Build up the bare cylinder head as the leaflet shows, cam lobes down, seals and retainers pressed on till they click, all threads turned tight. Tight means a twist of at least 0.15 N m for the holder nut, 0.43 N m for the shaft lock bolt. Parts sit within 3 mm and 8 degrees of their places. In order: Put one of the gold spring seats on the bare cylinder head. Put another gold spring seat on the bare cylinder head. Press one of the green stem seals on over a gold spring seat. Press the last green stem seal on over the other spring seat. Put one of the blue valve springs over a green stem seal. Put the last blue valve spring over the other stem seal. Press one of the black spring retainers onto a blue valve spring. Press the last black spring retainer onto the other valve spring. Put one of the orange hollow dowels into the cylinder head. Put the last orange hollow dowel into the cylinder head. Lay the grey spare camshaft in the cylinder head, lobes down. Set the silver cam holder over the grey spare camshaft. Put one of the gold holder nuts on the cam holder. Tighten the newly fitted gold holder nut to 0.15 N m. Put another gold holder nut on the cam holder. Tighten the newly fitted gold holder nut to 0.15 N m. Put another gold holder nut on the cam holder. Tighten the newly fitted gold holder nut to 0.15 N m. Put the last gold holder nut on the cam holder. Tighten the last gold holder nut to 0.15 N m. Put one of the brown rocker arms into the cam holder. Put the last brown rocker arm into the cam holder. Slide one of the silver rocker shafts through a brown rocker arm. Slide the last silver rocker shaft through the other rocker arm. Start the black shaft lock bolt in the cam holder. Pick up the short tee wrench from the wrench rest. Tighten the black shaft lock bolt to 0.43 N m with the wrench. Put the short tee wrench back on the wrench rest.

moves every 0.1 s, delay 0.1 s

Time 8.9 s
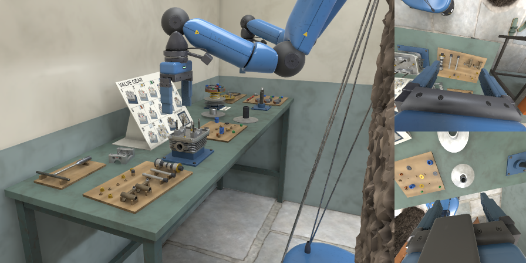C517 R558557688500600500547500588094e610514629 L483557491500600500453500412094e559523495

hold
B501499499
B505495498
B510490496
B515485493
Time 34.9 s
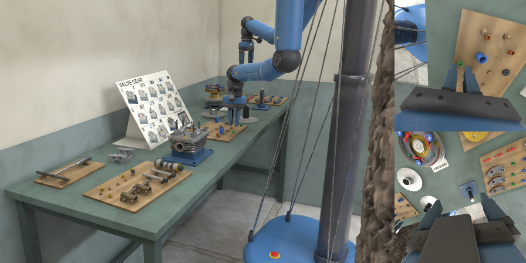C517 R568557761500600500560500580094e610514696 L538610629500600500410500543019e576529562

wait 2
L500510500
L500519500
L500517499
L500511499
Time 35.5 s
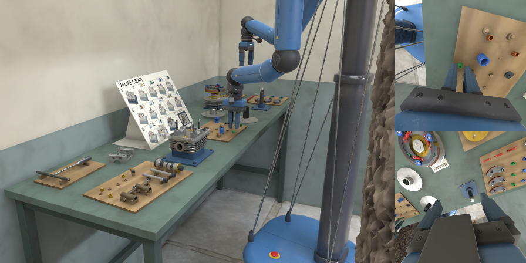C517 R568557761500600500560500580094e610514696 L538614629500600500410500543019e575529563

L500505500
L500501500
hold
hold
L500500500500500500481
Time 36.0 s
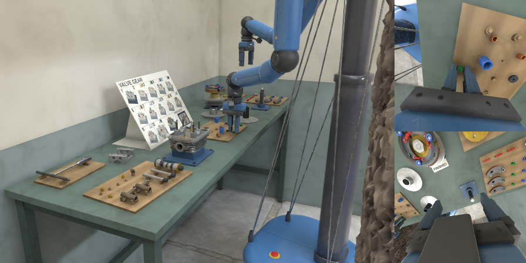C517 R568557761500600500560500580094e610514696 L538617629500600500410500543019e575529564

hold
hold
hold
hold
hold
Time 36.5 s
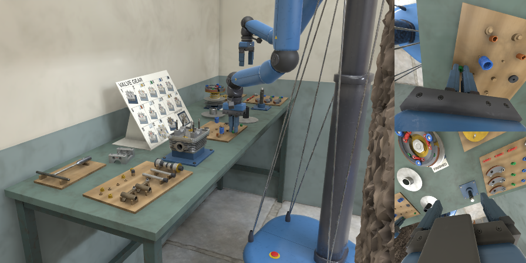C517 R568557762500600500560500580094e610514696 L538617629500600500410500543011e575529564

hold
hold
L500493500
L500481500
L499473498
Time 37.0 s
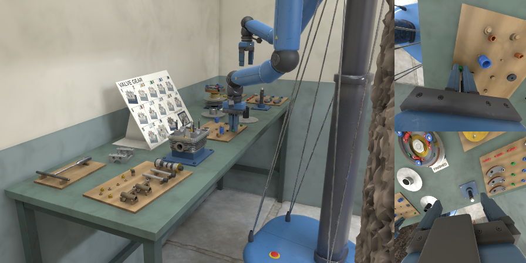C517 R568557762500600500560500580094e610514696 L538615629500600500410500543010e575529564

L496470494
L490472487
L483477478
L476480470
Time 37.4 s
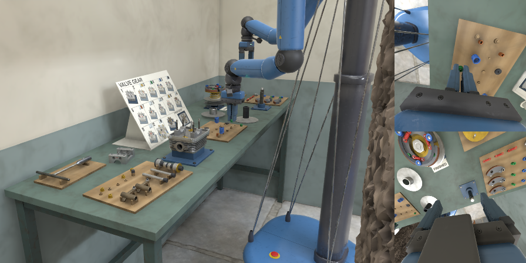C517 R568557762500600500560500580094e610514696 L535602625500600501410500543010e578529560

L469479463
L466478459
L465477458
L465477458
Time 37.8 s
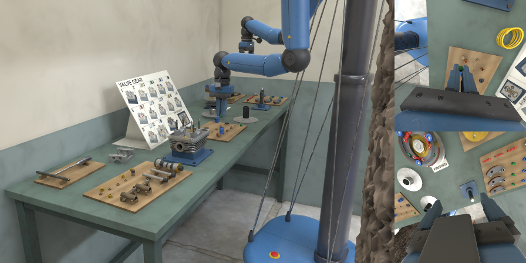C517 R568557761500600500560500580094e610514696 L521592609500600501410500543010e583528559

L465477458
L465478457
L464479457
L465484459
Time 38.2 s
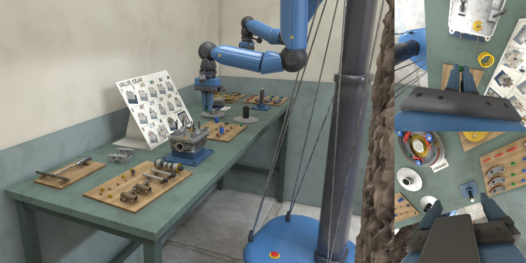C517 R568557762500600500560500580094e610514696 L505582591500600501410500543010e582529564

L468490462
L475498470
L483506480
L491512489
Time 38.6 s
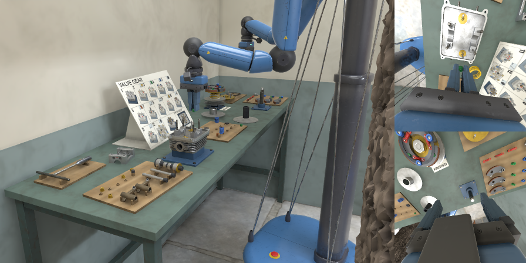C517 R568557761500600500560500580094e610514696 L493579576500600501410500543010e573529567

L497517496
L499515499
L500508500
hold
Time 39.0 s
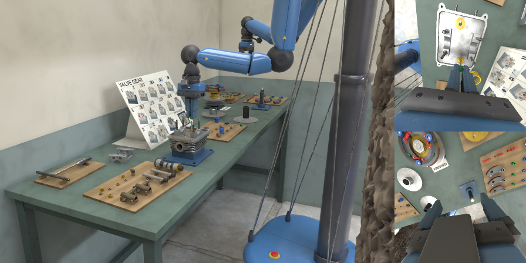C517 R568557761500600500560500580094e610514696 L491586574500600500410500543010e571529567

hold
hold
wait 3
L500504500
L500508500
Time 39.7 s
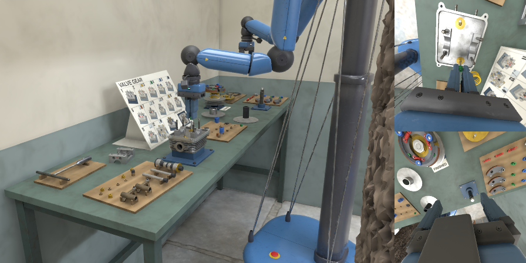C517 R568557761500600500560500580094e610514696 L491586574500600500410500543010e571529567

L500508500
L500508500
L500511500
L500513500
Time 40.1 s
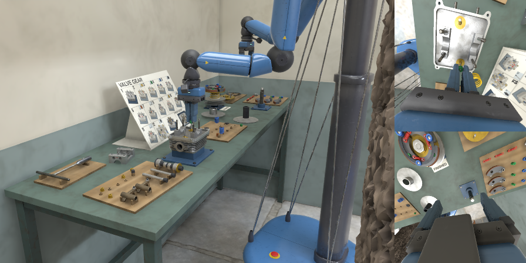C517 R568557761500600500560500580094e610514696 L491590574500600500410500543010e571529567

L500513500
L500512500
L500511500
L500510500
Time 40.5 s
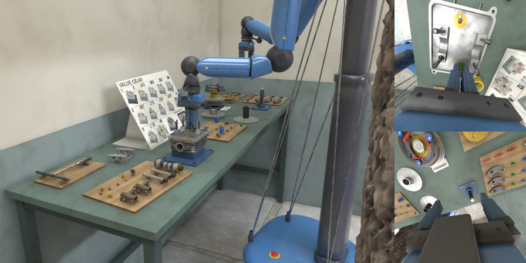C517 R568557761500600500560500580094e610514696 L491596574500600500410500543010e571529567

L500511500
L500514500
L500515500
hold
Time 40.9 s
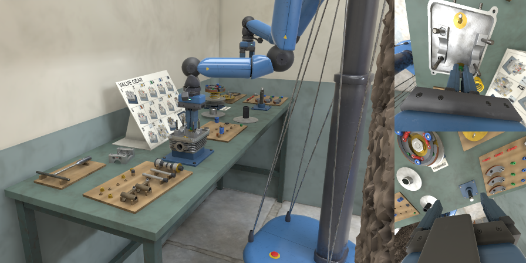C517 R569557762500600500560500580094e610514696 L491596574499600500410499543010e570529568

hold
hold
hold
L500509500
L500503500
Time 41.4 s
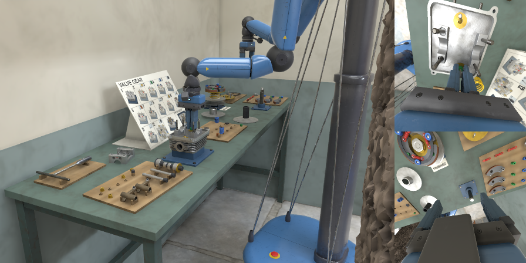C517 R569557762500600500560500580094e610514696 L491596574499600500410499543010e570529568

L500500500
L500498500
hold
hold
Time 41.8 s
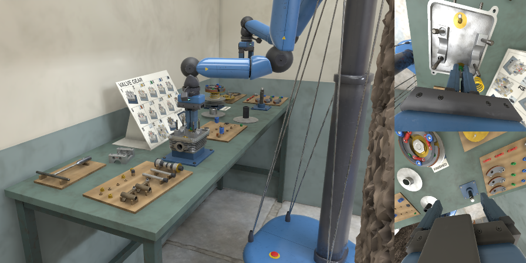C517 R568557761500600500560500580094e610515696 L491596574500600500410500543010e571530567

hold
hold
hold
L500498500500500500510
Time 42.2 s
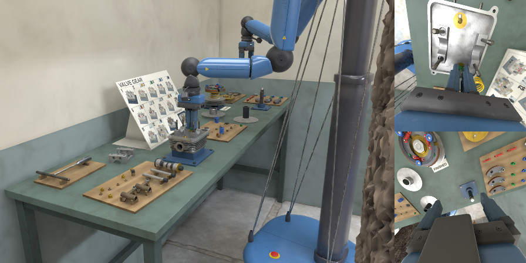C517 R568557761500600500560500580094e610514696 L491596574500600500410500543010e571529567

L500498500500500500508
hold
hold
hold
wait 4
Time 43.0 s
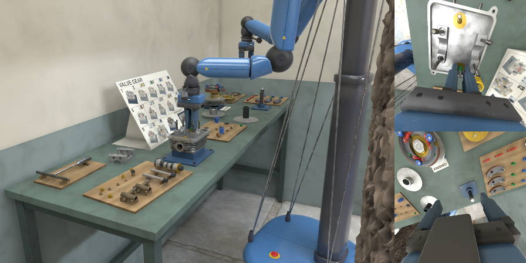C517 R568557761500600500560500580094e610514696 L491596574500600500410500543018e571529567

hold
L501493500
L501479500
L500469500
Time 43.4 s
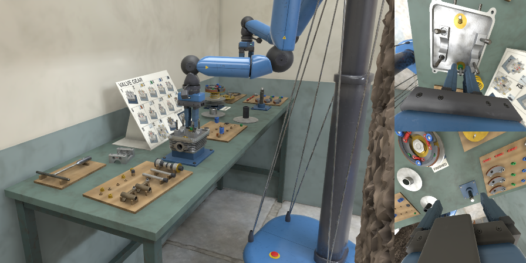C517 R568557761500600500560500580094e610514696 L491593574500600500410500543018e571529567

L501467501
L504473505
L507485510
L512495516
